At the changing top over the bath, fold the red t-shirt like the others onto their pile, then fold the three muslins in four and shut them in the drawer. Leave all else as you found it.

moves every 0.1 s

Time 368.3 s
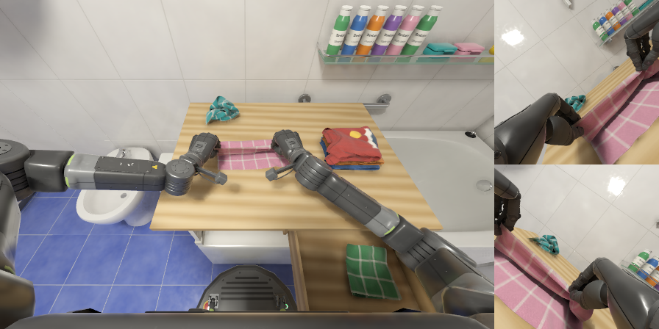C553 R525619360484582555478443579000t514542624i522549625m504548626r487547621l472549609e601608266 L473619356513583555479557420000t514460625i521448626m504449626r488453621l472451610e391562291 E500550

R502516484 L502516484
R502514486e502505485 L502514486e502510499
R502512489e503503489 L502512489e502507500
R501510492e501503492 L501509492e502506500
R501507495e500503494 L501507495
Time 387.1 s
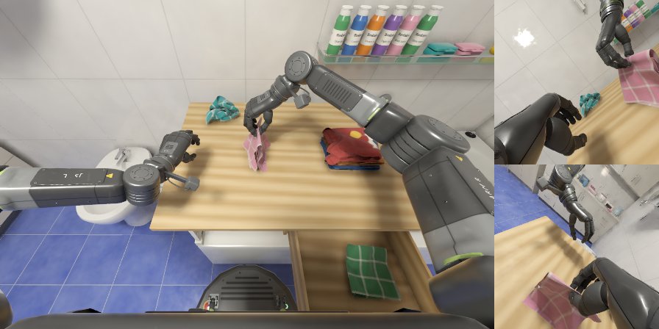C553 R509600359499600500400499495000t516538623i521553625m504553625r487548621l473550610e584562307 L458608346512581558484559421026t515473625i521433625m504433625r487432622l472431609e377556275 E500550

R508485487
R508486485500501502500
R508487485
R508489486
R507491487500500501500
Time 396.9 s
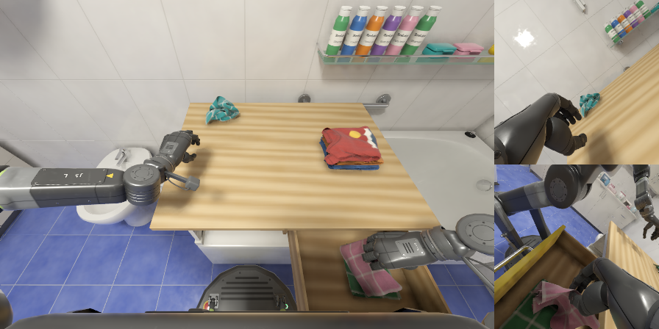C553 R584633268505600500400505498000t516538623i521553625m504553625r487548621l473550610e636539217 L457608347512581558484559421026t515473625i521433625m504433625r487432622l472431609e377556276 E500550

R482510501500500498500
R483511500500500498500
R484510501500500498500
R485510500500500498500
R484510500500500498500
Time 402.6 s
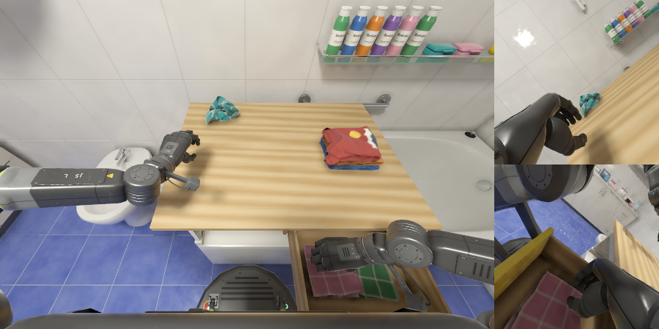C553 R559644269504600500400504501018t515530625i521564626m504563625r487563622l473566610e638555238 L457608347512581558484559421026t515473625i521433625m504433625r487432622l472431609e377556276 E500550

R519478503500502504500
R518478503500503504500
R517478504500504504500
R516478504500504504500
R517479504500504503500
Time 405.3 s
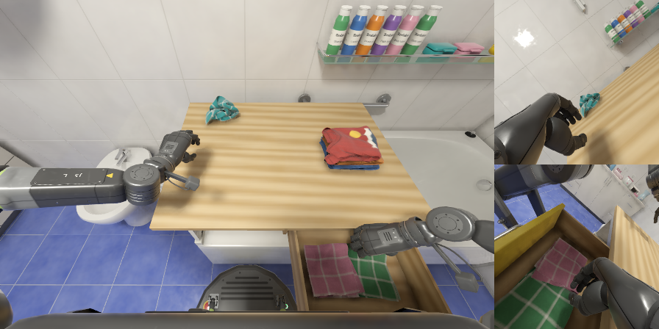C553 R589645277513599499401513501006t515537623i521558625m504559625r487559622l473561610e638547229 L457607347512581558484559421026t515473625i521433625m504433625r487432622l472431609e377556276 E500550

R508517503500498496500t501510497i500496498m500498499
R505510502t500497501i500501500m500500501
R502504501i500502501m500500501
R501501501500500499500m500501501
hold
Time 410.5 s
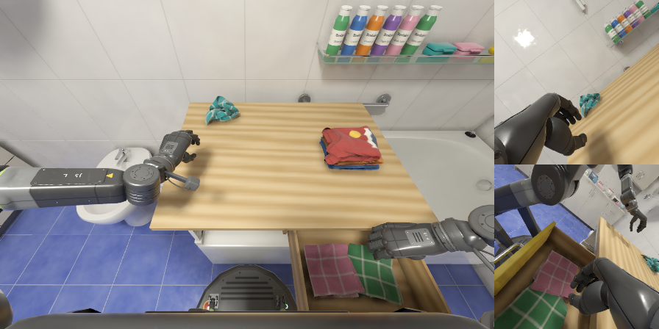C553 R589629273499600500400499508008t515536624i521559625m504559625r487558622l473561610e636537217 L457607347512581558484559421026t515473625i521433625m504433625r487432622l472431609e377556276 E500550

R485486497500502503500
R490491498
R495495499
hold
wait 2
R498498502500501501500t500494500i500505500m500506500r500506500l500506500 L500500501t500501500i500499500m500499500r500499500l500498500
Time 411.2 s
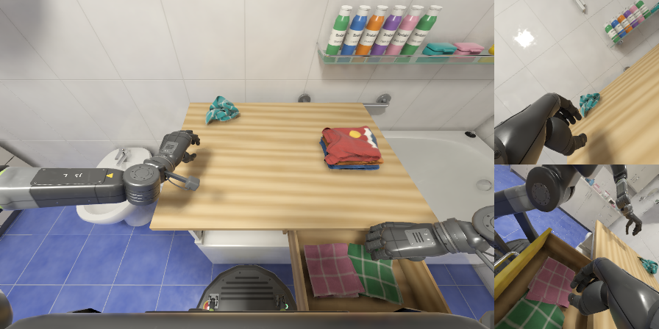C553 R586626272497600500400497510008t515536624i521559625m504559625r487558622l473561610e635535215 L457607347512581558484559421026t515473625i521433625m504433625r487432622l472431609e377556276 E500550

R497496504500502501500t500490500i500510500m500510500r500510500l500510500 L500500503500499500500
R495492507500504502500i500509500r500510500l500508500 L500500505500498500500
R493488510500505503500l500505500 L501501507501497500500t500501500
R491484513501507503500 L502501510501496500500
R489481516501509504500t500499500 L503501512501495500500
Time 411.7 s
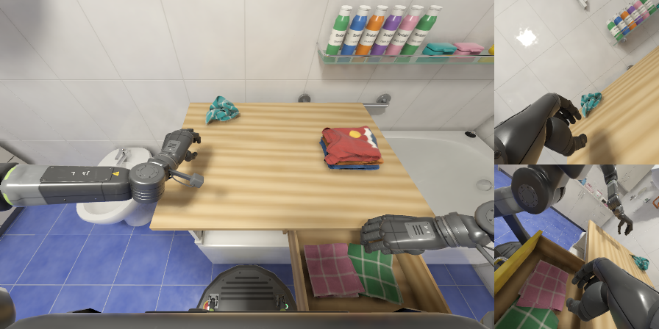C553 R583622276493600500402493517027t515526624i521568625m504569625r487569622l473571610e635535215 L458608349510580559487560421028t515474625i521432625m504432625r487431622l472429609e379557279 E500550

R486479521502511505500 L502501515501493500500
R485480524502512506500 L503503517501493500500
R483482526501513505500 L503504518501493500500
R482484528500514505500 L503503518501492500500e517503518
R481487529499514505500 L503503518501492500500
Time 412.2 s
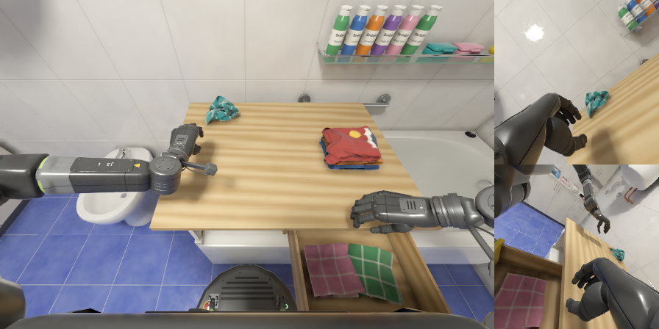C553 R575612288485599504409485537028t515526624i521568625m504569625r487569622l473571610e636537217 L459609358503579561497561421028t515475625i521432625m504432625r487431622l472429609e386559287 E500550

R481489530499514505500 L503504518501492500500
R481490530499514505500 L503504518501492500500
R481490531499514504500 L502504518501492500500
R480490532499515504500 L503504518502493500500
R480491530499514505500 L503504518502493500500e518505513
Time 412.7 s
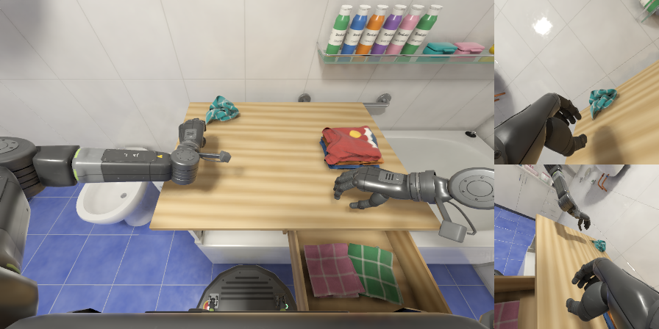C553 R565607304479598507422479559028t515526624i521568625m504569625r487569622l473571610e638543228 L461611367494578562508563422028t515475625i521432625m504432625r487431622l472429609e394563294 E500550

R481491529499514505500 L502505518502492500500e520504513
R482491529498515505500 L502505518501492500500
R482491527498515505500 L502505518501493501500
R482492525498514505500 L503505518501493501500
R483491524498513506500 L502504519501492500500
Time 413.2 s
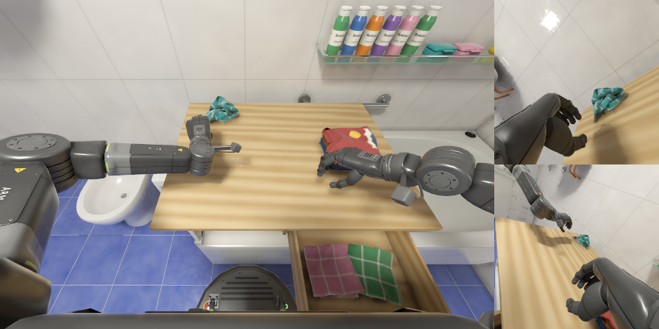C553 R556604318472596509441475577028t515526624i521568625m504569625r487569622l473571610e637553240 L462614377485577563517564425028t515475625i521432625m504432625r487431622l472429609e404566300 E500550

R484491523498513506500 L502505518501492500500
R484491522498513507500 L502506518501492500500
R485491521498513507500e494512523 L502506518501492500500e523506509
R485492521497514507500 L502507518501493500500e524505509
R485491520497514507500 L501507518501493501500
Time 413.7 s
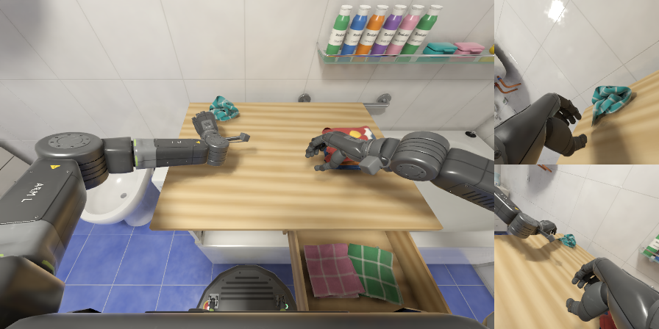C553 R548600330464592512463474589028t515526624i521568625m504569625r487569622l473571610e634560252 L463618386477576561527565429028t515475625i521432625m504432625r487431622l472429609e415570304 E500550

R485491519498513507500 L501507518501493501500
R486492517498512506500 L501507518501492500500
R487493515498511505500 L502506517501493500500
R489494513498510505500 L501506514501494500500
R491495510498508504500 L500505511501496500500
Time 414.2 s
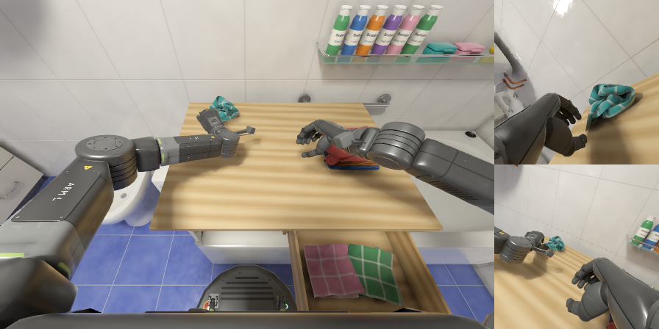C553 R541596339457589516486475596028t515526624i521568625m504569625r487569622l473571610e629567262 L464622396468575558535566434028t515475625i521432625m504432625r487431622l472429609e428574306 E500550

R493496506499506503500 L500503508501497500500
R494497504500504502500 L500502505501497500500
R496498502500503501500 L500501503
hold
hold
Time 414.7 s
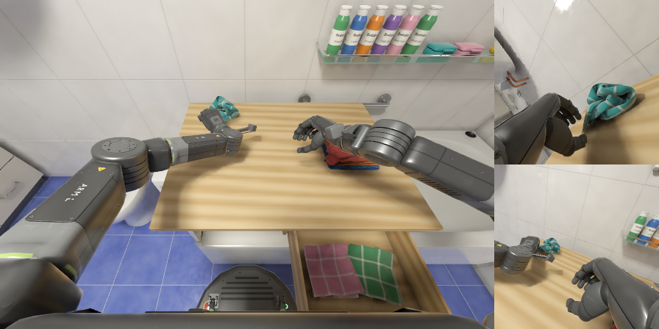C553 R539595342455587518493476597028t515526624i521568625m504569625r487569622l473571610e627570265 L464624399466574558538567436028t515475625i521432625m504432625r487431622l472429609e433576307 E500550

hold
hold
hold
R498498498
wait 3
L499499500
L499500501500499499500
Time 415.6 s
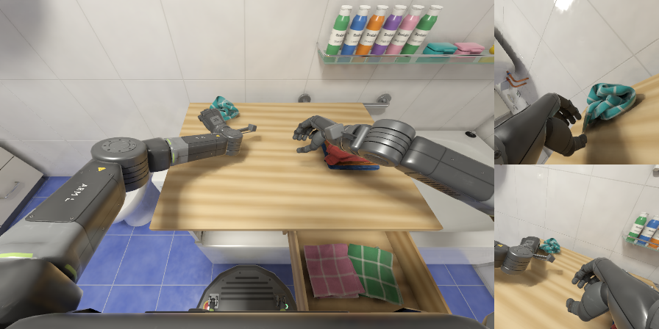C553 R538595341455587519493476597028t515526624i521568625m504569625r487569622l473571610e627570265 L464624399466574558538567436028t515475625i521432625m504432625r487431622l472429609e433576307 E500550

L499501501500499498500
L498501502501498496500
L497501504501497496500
L496502505501497495500
L496502505501497495500
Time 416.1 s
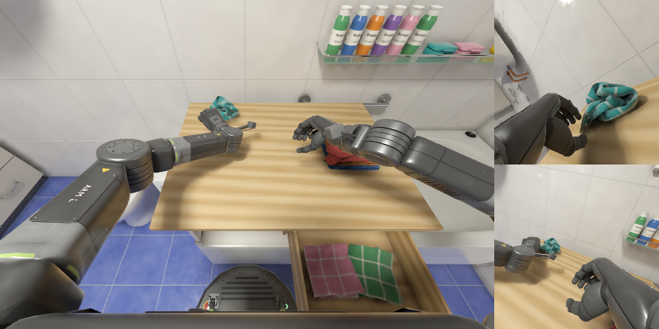C553 R538595341455587518493476597028t515526624i521568625m504569625r487569622l473571610e627570265 L463625400468576557543565438028t515475625i521432625m504432625r487431622l472429609e435577307 E500550

L495502505501497495500
L495502505501497495500
L494502505501497495500
L494501506501497495500
L493501506501497495500
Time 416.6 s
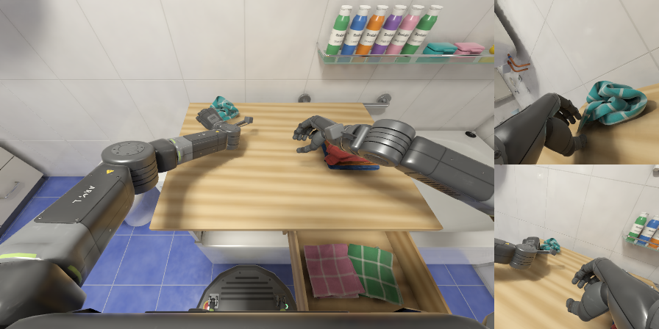C553 R538595341455587518493476597028t515526624i521568625m504569625r487569622l473571610e627570265 L461627404472578557553562442028t515475625i521432625m504432625r487431622l472429609e437578306 E500550

L492502506501498495500
L492502507501498495500
L490501507501497495500
L491501507501497495500
L490501507501498496500
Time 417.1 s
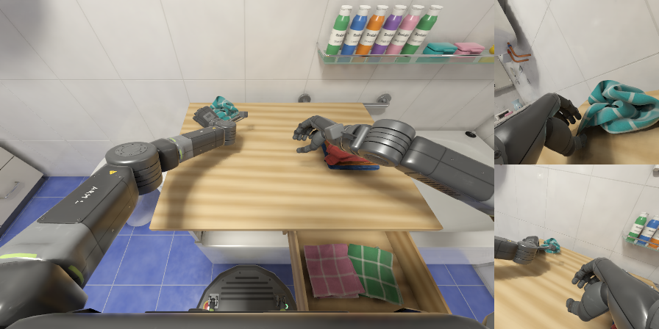C553 R538595341455587518493476597028t515526624i521568625m504569625r487569622l473571610e627570265 L458628407476579557560558445028t515474624i521432625m504432625r487431622l472429609e439579306 E500550

L491501506501498496500
L492501504
L495501502501499498500t500502500
hold
L497500500t499503500
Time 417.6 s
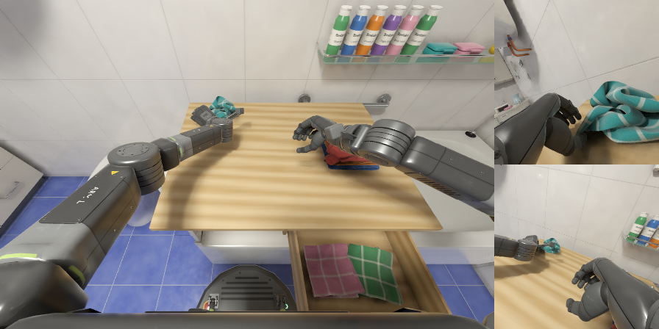C553 R538595342455587518493476597028t515526624i521568625m504569625r487569622l473571610e627570265 L455628410479579557565555447026t515473624i521432625m504432625r487431622l472429609e440579306 E500550

Lt499504501
hold
Lt499504501
Lt499497500i500505500m500506500r500505500l500505500
Lt499496500
Li500505500r500505500l500506500
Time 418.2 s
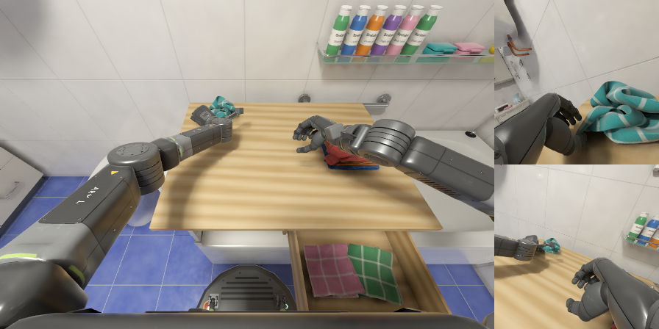C553 R538595342455587518493476597028t515526624i521568625m504569625r487569622l473571610e627570265 L454628410479579557565555447023t515472624i521434625m504434626r487433622l472431610e440579306 E500550

Lt500497500i500505500m500506500r500505500l501506500
Lt500497500i500505500m500506500r500505500l501506500
Lt500497500i500505500m500506500r500505500l500506500
Lt500496500i500506500m500506500r500505500l500506500
Lt500496500i500506500m500506500r500505500l500506500
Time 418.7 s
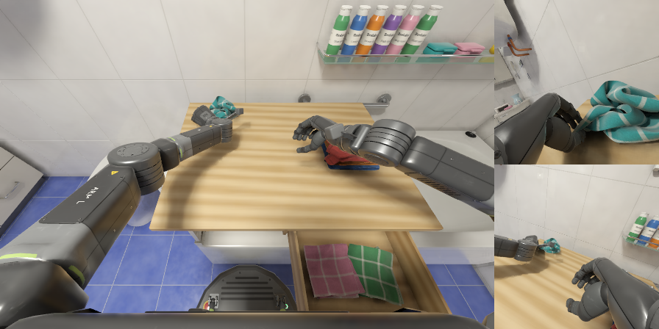C553 R538595341455587519493476597028t515526624i521568625m504569625r487569622l473571610e627570265 L454629410479579557565555448010t515467624i521442626m504443626r487441622l472440610e440579306 E500550

Lt500496500i500506500m500506500r500505500l500506500
Lt500496500i500506499m500506499r500506500l500506500
Lt500496500i500506499m500506499r500506500l500506500
Lt500496500i500505499r500506500
Lt500495500i500505499r500505500
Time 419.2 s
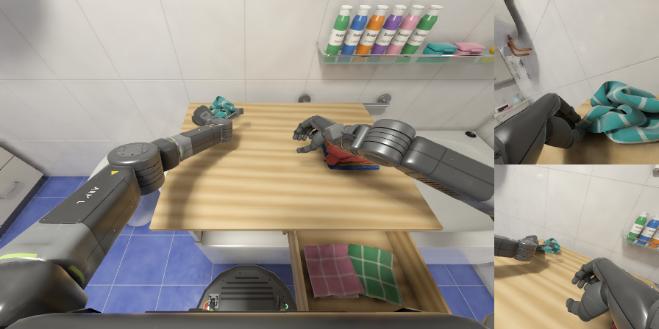C553 R538595341455587518493476597028t515526624i521568625m504569625r487569622l473571610e627570265 L454628410479579557565555448000t515463625i521449626m503452625r487450622l472450610e440579306 E500550

Lt500493500
Lt500492499
Lt500493498
Lt501488496i499507498m501503499
Lt501484494i498510496m501504498
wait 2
L500496498e498495502
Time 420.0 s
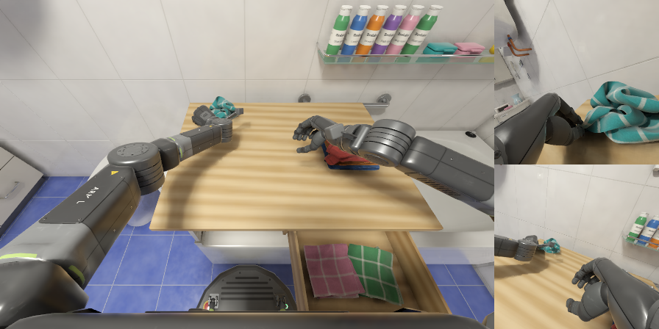C553 R538595341455587518493476597028t515526624i521568625m504569625r487569622l473571610e627570265 L454628410479579557565555448000t515461625i521449626m504453625r487453622l472451610e440579306 E500550

L500492498500501501500
L500486497499502501500
L500482496498502502500
L501478496498503502500
L502478496498504502500
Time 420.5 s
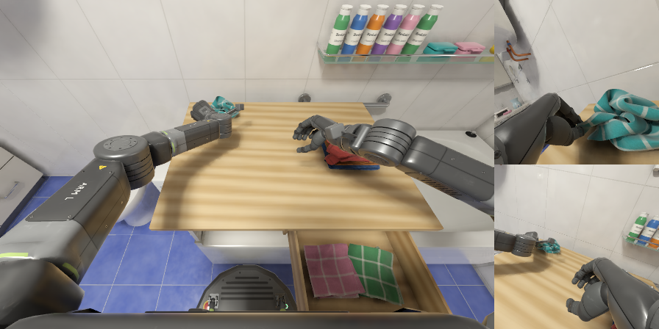C553 R538595341455587519493476597028t515526624i521568625m504569625r487569622l473571610e627570265 L455621409478580556561556444000t515461625i521449626m504453625r487453622l472451610e435574307 E500550

L502478495498505502500
L502478495498506502500
L502479495498507502500
L503479495498507502500
L503480494498507502500e486485500
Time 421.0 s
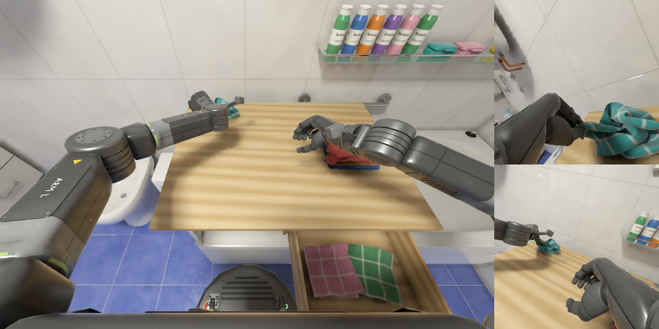C553 R538595341455587518493476597028t515526624i521568625m504569625r487569622l473571610e627570265 L457611407481581556553556436000t515461625i521449626m504453625r487453622l472451610e426569307 E500550

L503481494498506502500
L502485495498505502500
L502491496
L500494498499502500500
hold
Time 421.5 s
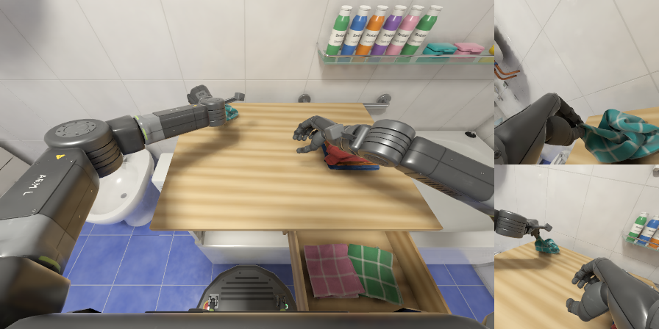C553 R539595341455587518493476597028t515526624i521568625m504569625r487569622l473571610e627570265 L458605405483582555546556431000t515461625i521449626m504453625r487453622l472451610e422564307 E500550

hold
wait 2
L500497499
L500495499
L500490498500501500500
L500486497499503501500
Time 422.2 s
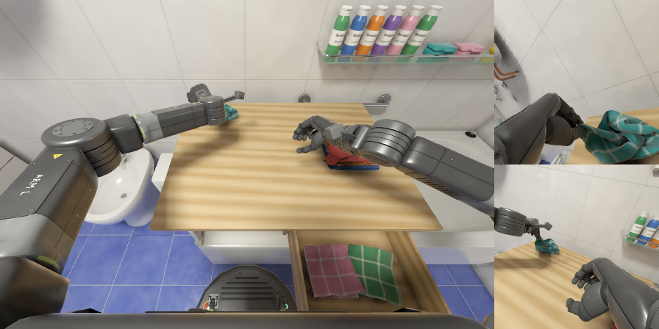C553 R538595341455587518493476597028t515526624i521568625m504569625r487569622l473571610e627570265 L459604405484582554546555430000t515461625i521449626m504453625r487453622l472451610e421564307 E500550

L501481497499504501500
L502477496498504501500
L502474495498505501500e491483500
L503470494498506501500
L504470493498506501500
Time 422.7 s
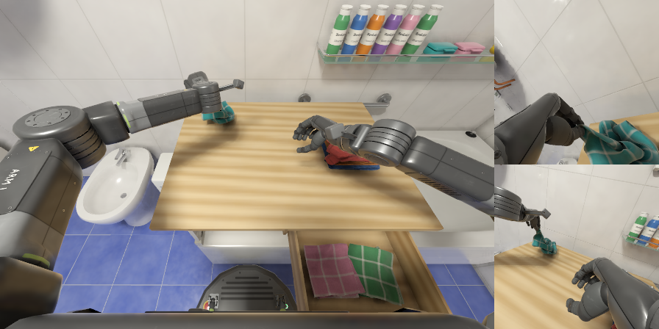C553 R539595341455587518493476597028t515526624i521568625m504569625r487569622l473571610e627570265 L460593403486583553539554426000t515461625i521449626m504453625r487453622l472451610e416556307 E500550

L504469492497506501500
L505470491497507501500
L505470491497507501500
L506471490498506501500e493481497
L505471490498506502500
